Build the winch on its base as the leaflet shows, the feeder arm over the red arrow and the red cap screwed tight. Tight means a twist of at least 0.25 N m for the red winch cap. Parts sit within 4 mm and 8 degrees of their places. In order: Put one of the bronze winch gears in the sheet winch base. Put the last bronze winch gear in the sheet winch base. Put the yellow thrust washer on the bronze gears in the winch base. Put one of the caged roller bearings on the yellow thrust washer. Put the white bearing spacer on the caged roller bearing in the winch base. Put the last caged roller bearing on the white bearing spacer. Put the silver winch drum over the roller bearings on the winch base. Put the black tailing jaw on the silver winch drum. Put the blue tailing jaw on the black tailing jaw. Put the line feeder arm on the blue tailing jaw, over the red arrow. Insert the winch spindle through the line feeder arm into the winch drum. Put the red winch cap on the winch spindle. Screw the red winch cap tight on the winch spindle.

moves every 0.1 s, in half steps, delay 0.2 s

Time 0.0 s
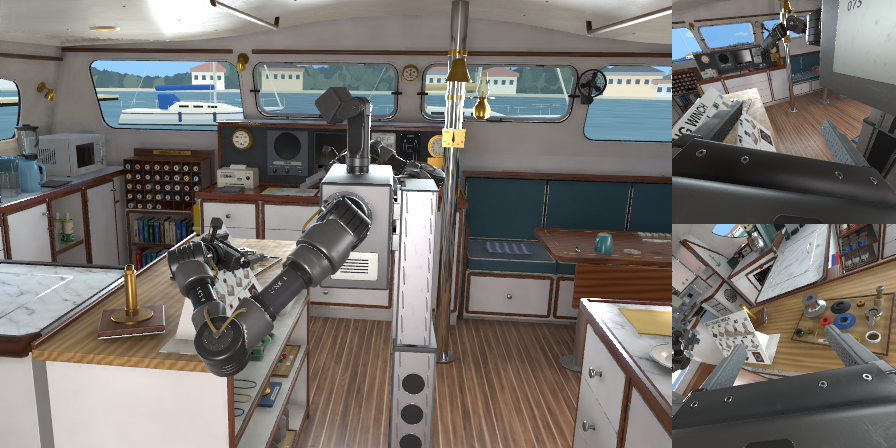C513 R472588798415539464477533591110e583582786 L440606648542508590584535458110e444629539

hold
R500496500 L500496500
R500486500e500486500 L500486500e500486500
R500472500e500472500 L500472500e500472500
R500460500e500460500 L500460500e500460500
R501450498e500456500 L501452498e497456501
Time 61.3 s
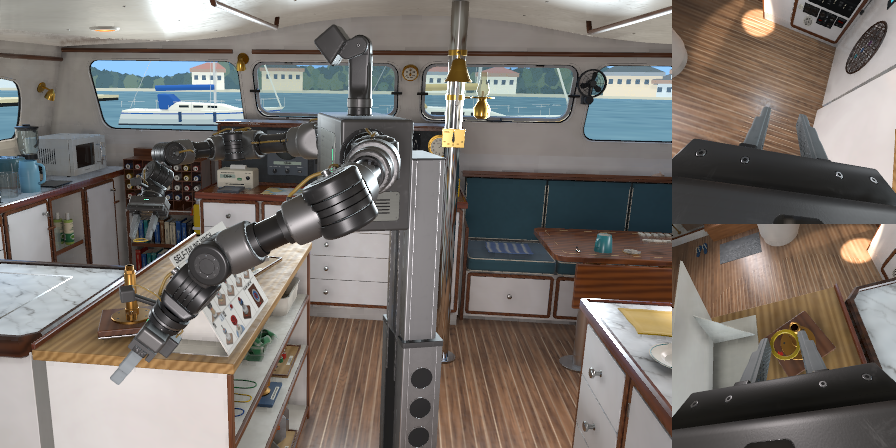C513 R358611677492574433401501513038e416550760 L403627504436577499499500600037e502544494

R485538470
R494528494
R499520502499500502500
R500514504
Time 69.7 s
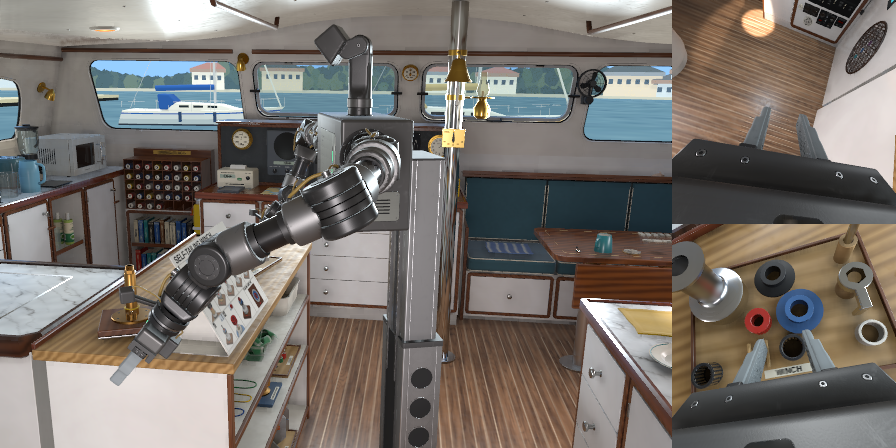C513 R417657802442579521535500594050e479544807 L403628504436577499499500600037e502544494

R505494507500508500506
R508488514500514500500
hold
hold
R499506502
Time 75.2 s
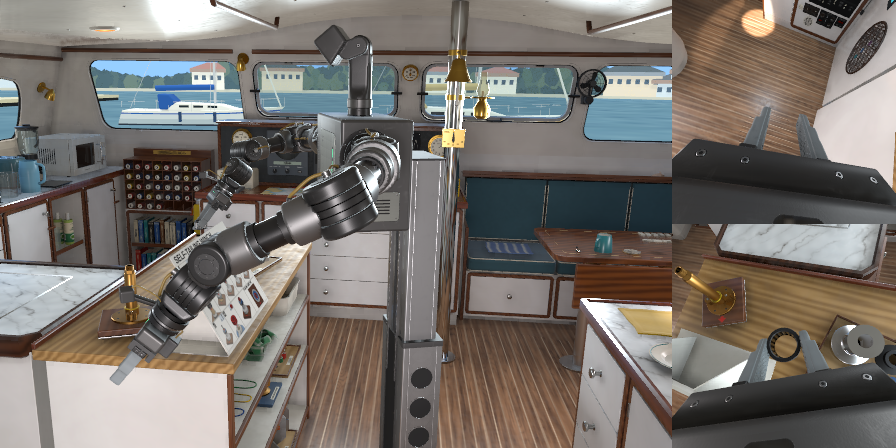C513 R387612740443579477462500593042e466548803 L403627504436577499499500600037e502544494

R456442405500466500500
R456442405500466500500
R457440403500466500500
R456440400500464500500e415474432
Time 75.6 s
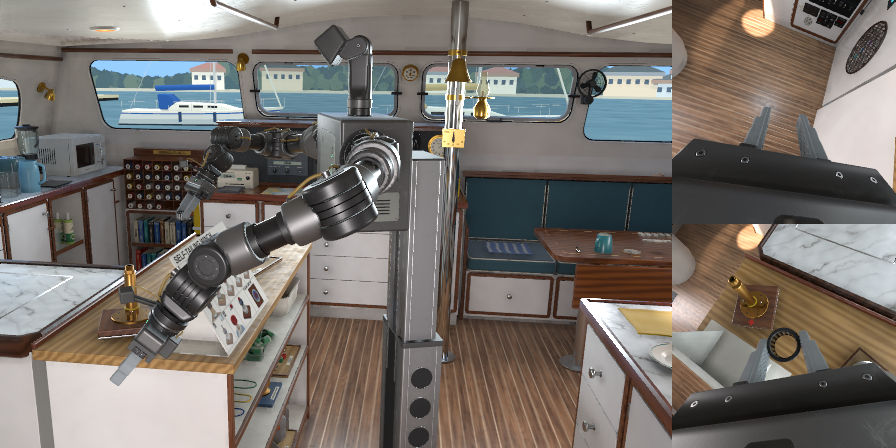C513 R378601720452580464440500580042e448553793 L403628504436577499499500600037e502545494

R457444403500466500500e422456431
R458450406500466500500e427452427
R461488412500468500500e441478431
R465530422500474500500e454508436
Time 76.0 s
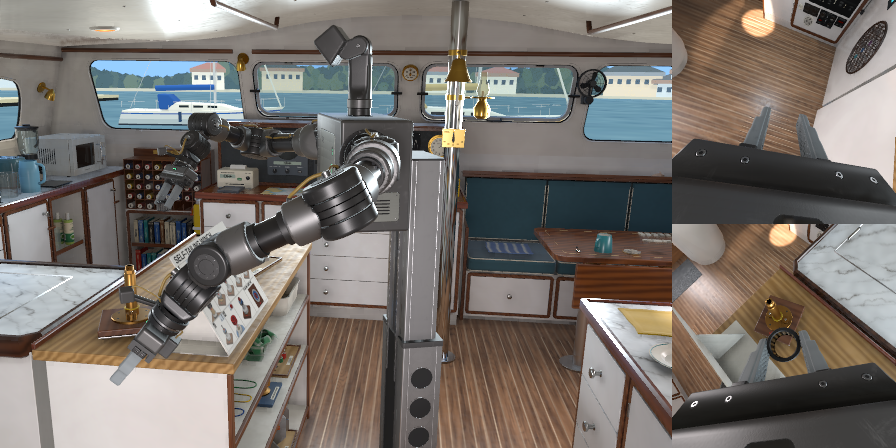C513 R368589700462580453422500563042e430548779 L403628504436577499499500600037e502545494

R475576448499484502500e474542457
R483600469e490560473
R483604469e492568470
R478588455
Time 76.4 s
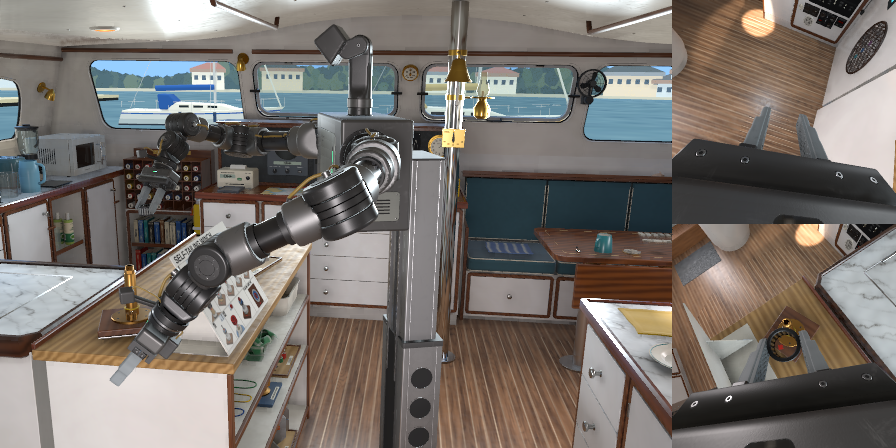C513 R361592684472580447412500547042e420548766 L403628504436577499499500600037e502544494

R470572436
R466556431500502500500
R475544448
R487540471
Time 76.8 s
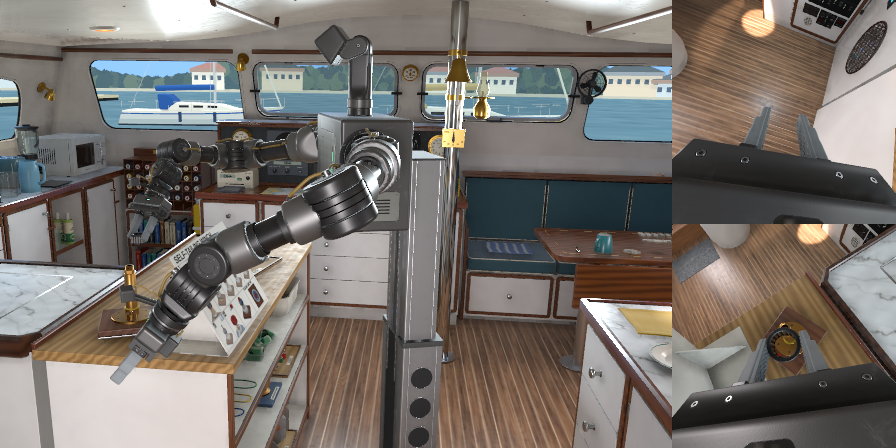C513 R357611675472580446411500546042e416560757 L403627504436577499499500600037e502544494

R495530493
R501520503
R502516504
R502514501
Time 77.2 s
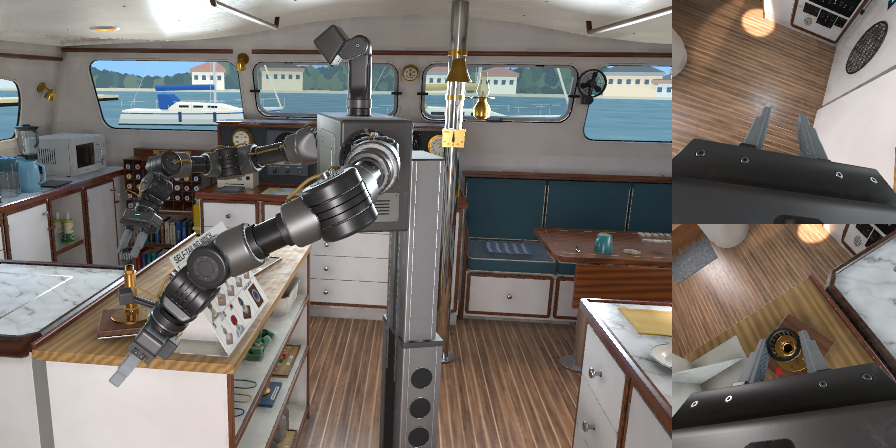C513 R353619667472580447411500546042e414564749 L403628504436577499499500600037e502545494

R499508497
hold
hold
hold
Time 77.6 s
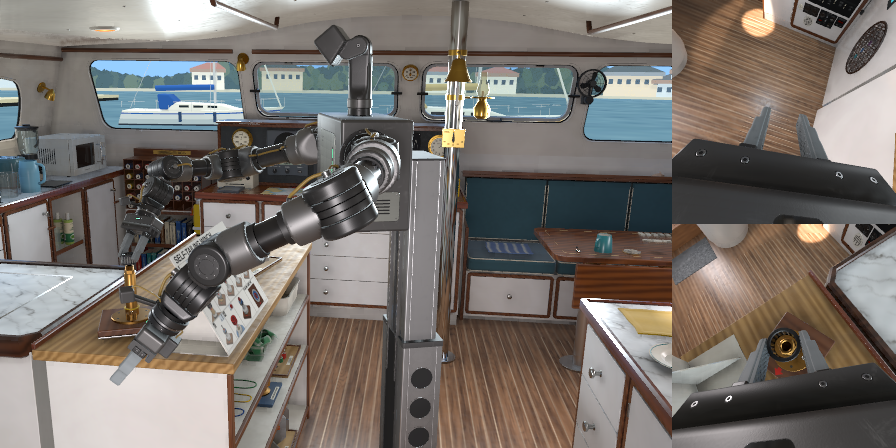C513 R353622667472580447412500547042e414565749 L403628504436577499499500600037e502544494

hold
hold
R500510500
R502522501
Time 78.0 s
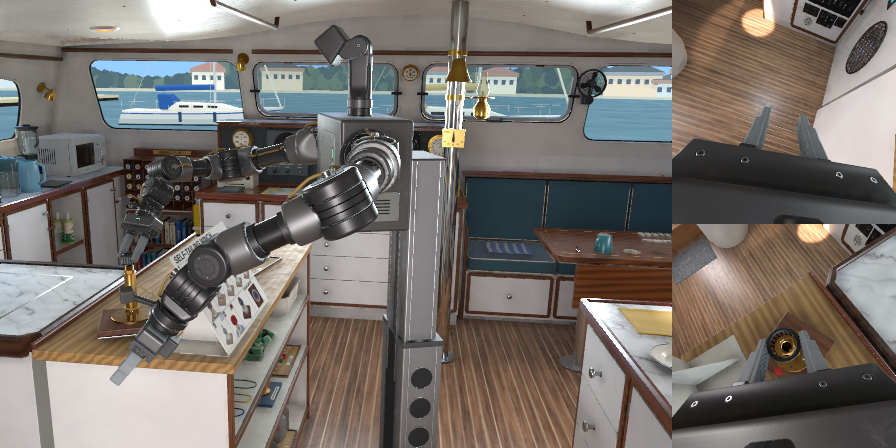C513 R353622667472580447412500547042e414565749 L403627504436577499499500600037e502544494

R502530501
R502528501
R502522501
R500514500
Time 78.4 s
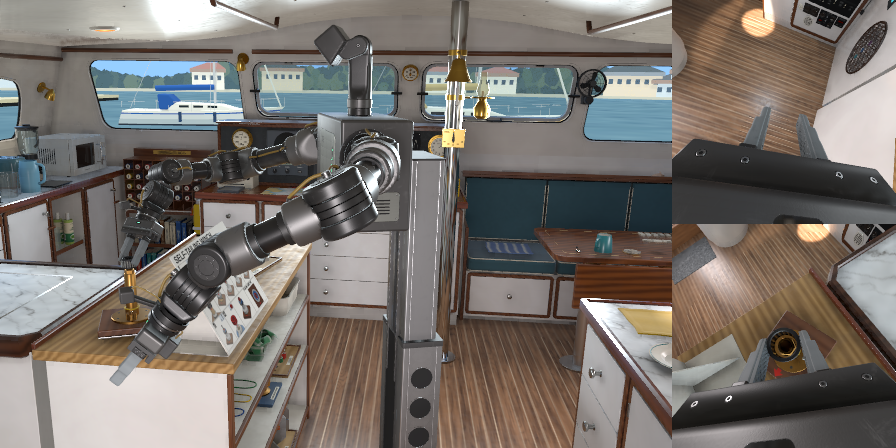C513 R353626667472580447412500547042e415567748 L403628504436577499499500600037e502545494

R500512500
R500514500
R502530501
R502546501
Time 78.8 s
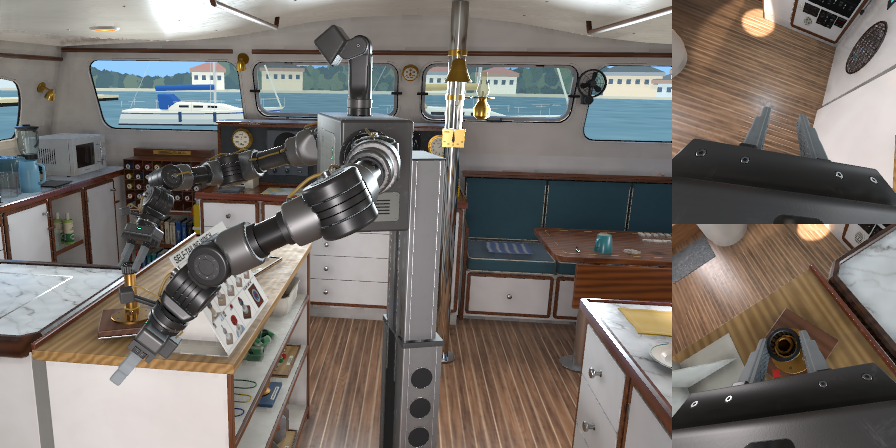C513 R353629667472580447412500547042e415569748 L403628504436577499499500600037e502544494

R502558501
R500562500
R500562500
R502562501
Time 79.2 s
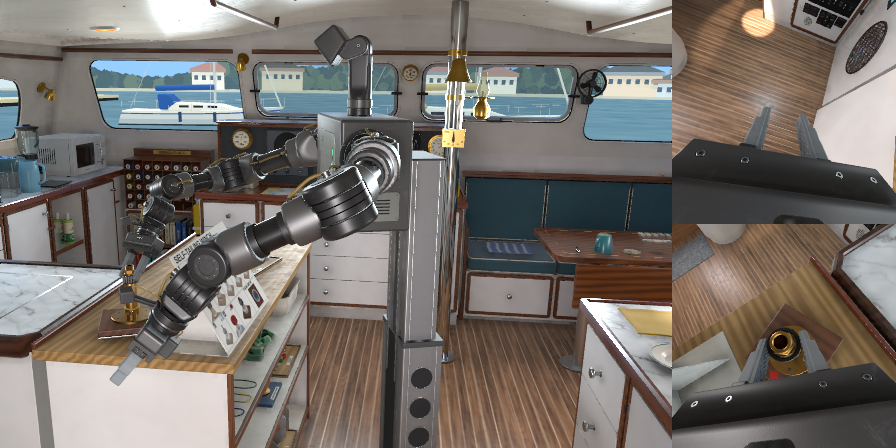C513 R353638667472580447412500547042e416573747 L403628504436577499499500600037e502544494

R502556501
R502548501
R502530501
R502518501
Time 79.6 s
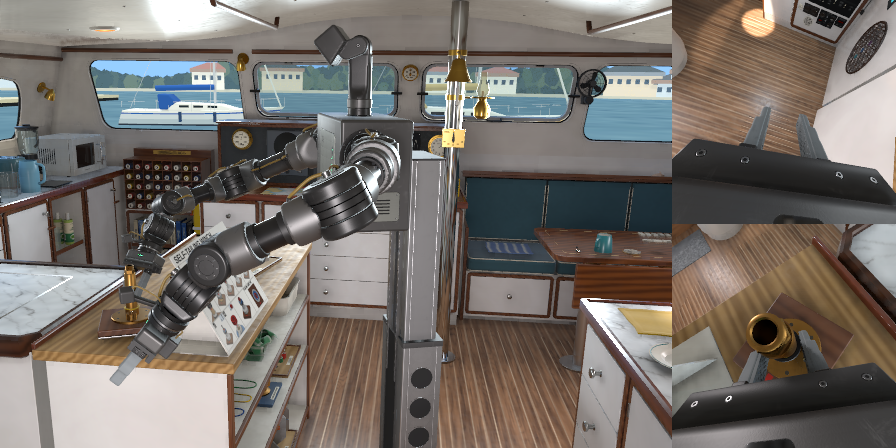C513 R353651667472580447412500547042e418579743 L403628504436577499499500600037e502544494

hold
R502502501
hold
hold
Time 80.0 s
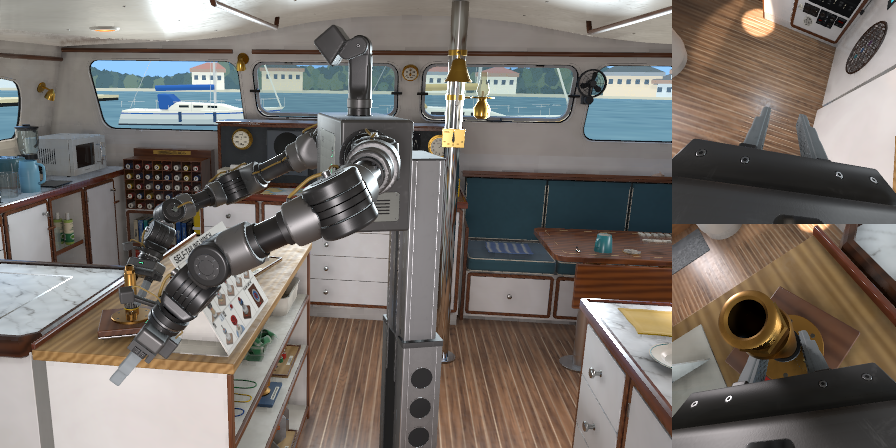C513 R353655667472579446412500547042e418581742 L403628504436577499499500600037e502544494

R500502500501500498515
hold
hold
hold
hold
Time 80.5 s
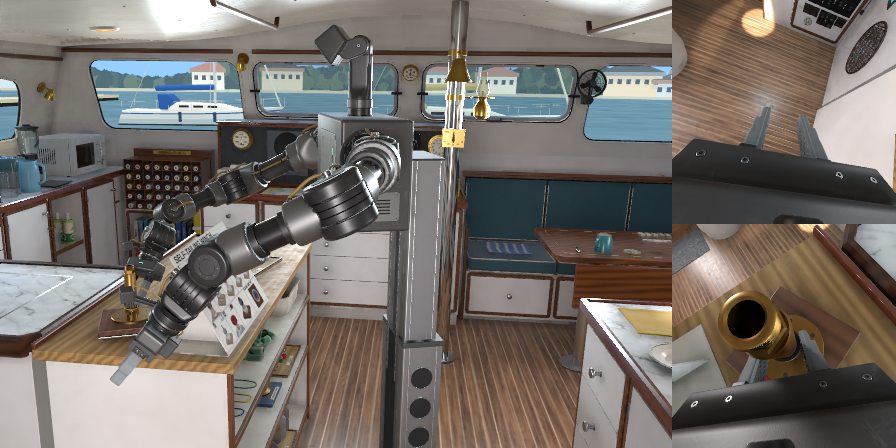C513 R353655667472580446412500547049e418581742 L403628504436577499499500600037e502544494

hold
hold
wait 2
R510476519
R516456544501504498500
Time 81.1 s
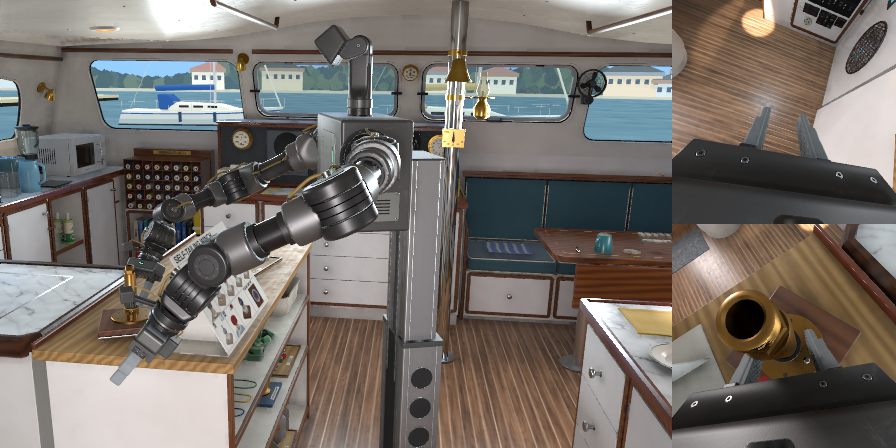C513 R353655667472580447412500547057e418581742 L403628504436577499499500600037e502544494

R516450576505514496500
R515460597507524492500
R510468610508532491500
R508478613509536489500
